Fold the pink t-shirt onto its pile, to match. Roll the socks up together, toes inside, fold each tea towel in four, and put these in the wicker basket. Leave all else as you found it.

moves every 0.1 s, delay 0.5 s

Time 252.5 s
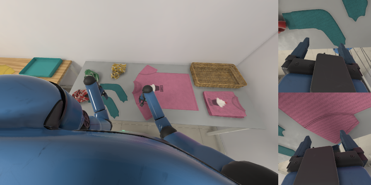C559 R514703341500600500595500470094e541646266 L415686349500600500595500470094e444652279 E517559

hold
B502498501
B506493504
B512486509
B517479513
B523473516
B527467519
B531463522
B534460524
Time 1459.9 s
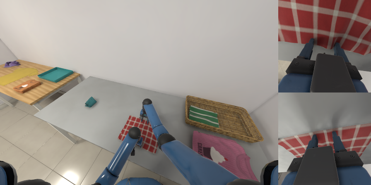C542 R513700370495599488594500465048e537637301 L493700320502600507594500466063e449659251 E500542

L500504500499500500497
R501505499499499500497
L499504500500500500497
R500505499499500500497
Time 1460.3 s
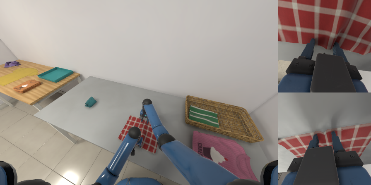C542 R513700370495599488594500465043e537638300 L493700320502600507594500466058e449659251 E500542

L500505500499500500497
R501505500499500500497
L499504500500501500497
R501505499499500500497
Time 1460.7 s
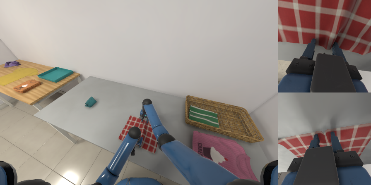C542 R513700370496599488594500465036e537638300 L493700320502600507594500466053e449659251 E500542

L500505500499500500497
R501505499499500500497
L500505500499500500497
R501505500500500500497
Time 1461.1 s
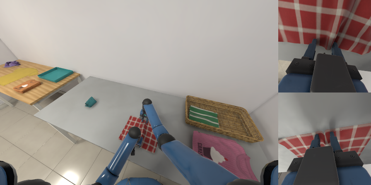C542 R513700370495599488594500465032e537637301 L493700320502600507594500465047e449659251 E500542

L500504500500500500497
R500505500499500500497
L499505500499500500497
R501505499499500500497
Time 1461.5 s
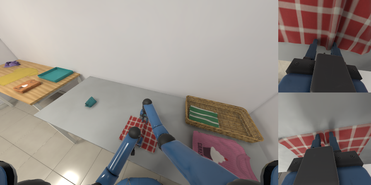C542 R513700370495599487594500465029e537637301 L493700320502600506594500465043e449658251 E500542

L499505500500500500497
R501504500500500500497
L500505500499500500497
R500505499499500500497
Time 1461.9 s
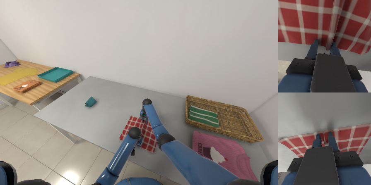C542 R512700370495599487594500465023e537637301 L493700320502600506594500465038e449659251 E500542

L500505500500500500497
R500505500499500500497
L499505499499500500497
R501505499500500500497
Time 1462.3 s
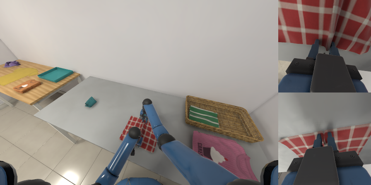C542 R513700370495599488594500465021e537638300 L493700320502600507594500465033e449658251 E500542

L500505500499500500497
R501505499499500500497
L499505500500500500497
R500504500499500500497
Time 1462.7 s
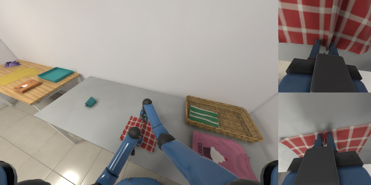C542 R512700370495599487594500465017e537637301 L493700320502600507594500465028e449659251 E500542

L500505499499499500497
R500505500499500500497
L499505500499500500497
R500505499500500500497
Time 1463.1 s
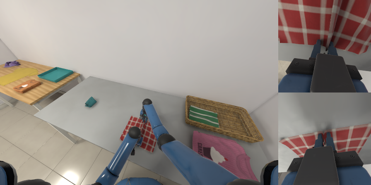C542 R513700370495599488594500465014e537638300 L493700320502600507594500465024e449659251 E500542

L500504500500500500497
R500504500
L499505499499500500497
R500504500499500500497
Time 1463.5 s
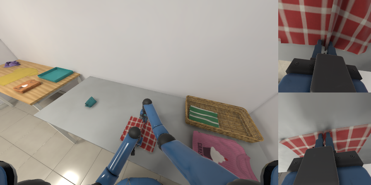C542 R513700370495599487594500465009e537637301 L493700320502600506594500465019e449658251 E500542

R500504499499500500507 L500505499499500500497
R500504499500500501507
L500505500500500500497
hold
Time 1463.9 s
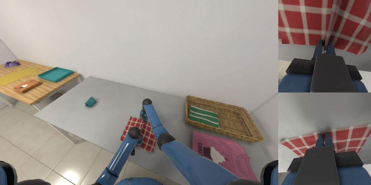C542 R513700370496599488594500465008e537637300 L493700320502600507594500465015e449659251 E500542

R500504500499499500500 L499505499499500500497
hold
L499505500499500500497
hold
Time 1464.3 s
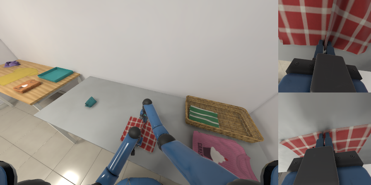C542 R513700370495599488594500465008e537638300 L493700320502600507594501465013e449658251 E500542

hold
R501504500500500500490 L500505499500500500494
L500504499500500500494
R500503499 L499502500
R500501499 L499500500
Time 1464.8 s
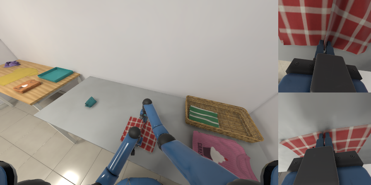C542 R512700370495599487594500466008e537637301 L493700320502600506594500465011e449659251 E500542

R500501499
hold
hold
hold
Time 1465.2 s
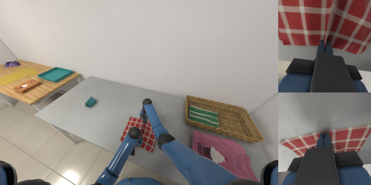C542 R513699370495599487594500466004e537637300 L493700320502600507594500465006e449658251 E500542

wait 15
R500499499 L500497500
R500493499e500491500 L500490500e500491500
R500484500e500481501 L500482500e500482500
R500477500e500477501 L500477500e500478500
R501476499e500479500 L500476499e500479501
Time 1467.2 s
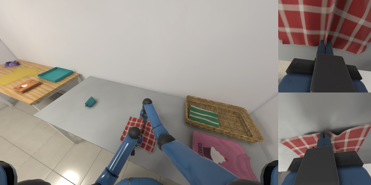C542 R513699369495599487594500465003e537638300 L493700320502600506594500465006e449658251 E500542

R500478499e500479500 L500478500e500479500
R500484500e500479501 L500485500e499480499
L500494500
hold
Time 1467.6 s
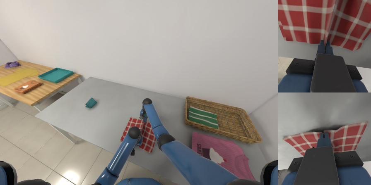C542 R513699369495599487594500466003e537638299 L493699319502600506594500465006e449658250 E500542

hold
hold
hold
R500495500500501500500 L500495500501500500500
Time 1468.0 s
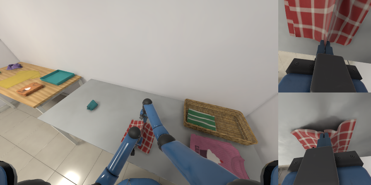C542 R513700369495599487594500465003e537638300 L493700319502600506594500465006e449658251 E500542

R501490501501501500500 L500491501502501499500
R502486502502501500500 L501486501504501499500
R502481502503502500500 L501481502505501500500
R504476502503503500500 L502475503507502500500
R506473503504503500500 L502472504509503500500
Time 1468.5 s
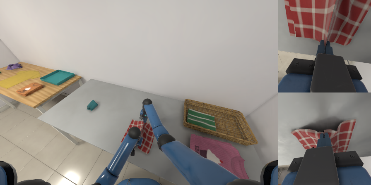C542 R513699369495599487594500465003e537638299 L493700319502600506594500465006e449658250 E500542

R508471503505504501500 L502471505509504501500
R509472503506506501500 L501472506508506502500
R512474504507508502500 L502473507508507503500
R516475504508508502500 L503475509508507504500
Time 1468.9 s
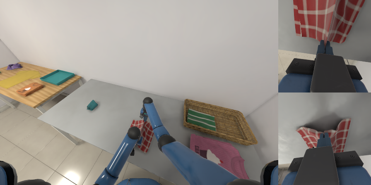C542 R513692370495599491593502463003e538639298 L494692320503599513593502464006e449659250 E500542

R518476503508508502500 L503476510508507505500
R519477502507509503500 L503477510508507505500
R518479502507509503500 L503479511508508506500
R516481503508510504500 L502481512507508507500
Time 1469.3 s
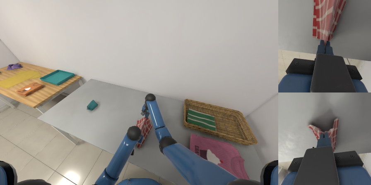C542 R518679371492600501589508455003e540641296 L494678323503596527589510456006e450658251 E500542

R516482503508511504500 L501482513506509507500
R516483503507511504500 L500483514505509508500
R515485503507511505500 L499484516505509508500
R515486503507511505500 L499485517505509508500
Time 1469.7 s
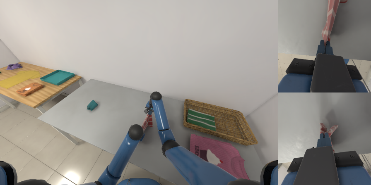C542 R526668372489598514582517445003e544644292 L496669328499592539583522448006e453658254 E500542

R515487503507511504500 L498486517505509508500
R514486503508511504500 L497487518505509508500
R512487502508511505500 L496487518505509508500
R510489502507510505500 L496488518505509507500
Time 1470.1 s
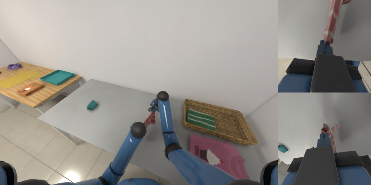C542 R532662373486596525572527436003e548646289 L496662334495589545573534441006e457657259 E500542

R508490502507510504500 L496489519505509507500
R506490502507511504500 L496489520505509508500
R504490502507511505500 L496490520505509508500
R501490502508511505500 L496491519505509507500
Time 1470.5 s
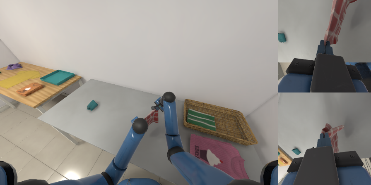C542 R538656374485591538558539429003e550648286 L495656342492585553559547435006e460655263 E500542

R500491502508510505500 L495491519505509507500
R499492501508509505500 L495491520505509507500
R500492501508510505500 L495491520505509506500
R500492501508510505500 L494492521506509506500
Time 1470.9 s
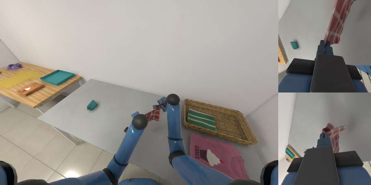C542 R541651375486585551541552425003e551650282 L494651351490579561542559431006e461654266 E500542

R500493501508510506500 L493492521506509506500
R500494501508510505500 L494493521505509506500
R499495500507509504500 L495494519504508506500
R499495500506507504500 L495496516504506505500
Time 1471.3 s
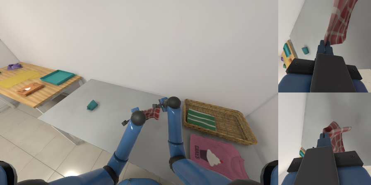C542 R541647376489577563525564427003e551652277 L492647360491573567526567431006e461654269 E500542

R500497500505505503500 L496497512503505504500
R500498499503503502500 L497498507502503502500
R500499499501502501500 L498499503
L499500501501500500500
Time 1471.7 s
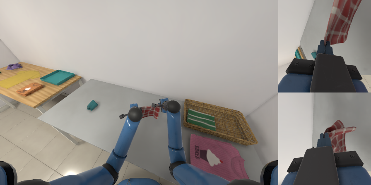C542 R541644376493568573510573433003e550654272 L489644369494567574510574433006e460653271 E500542

L500499500
hold
hold
hold
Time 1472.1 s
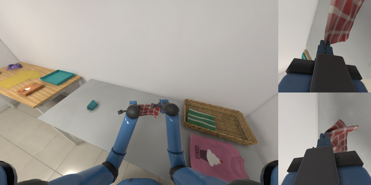C542 R541643376495564576504576436003e550655269 L487644373495565576504576435006e460653272 E500542

hold
L500499499
hold
L500500499
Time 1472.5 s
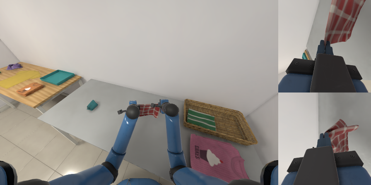C542 R541644376495565576504576436003e550655269 L487643373495564576504576436006e460653272 E500542

hold
hold
hold
hold
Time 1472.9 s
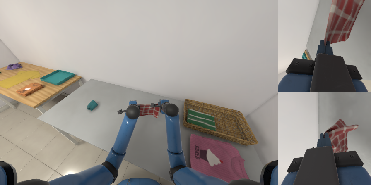C542 R541644376495565576504576436003e550655269 L488643373495564576505577436006e460653272 E500542

hold
hold
hold
hold
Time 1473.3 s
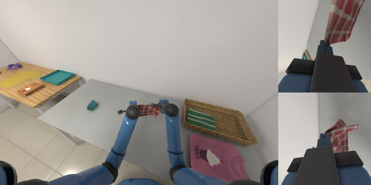C542 R541644376495565576504576436003e550655269 L488643373495564576504577436006e460653272 E500542

hold
hold
hold
hold
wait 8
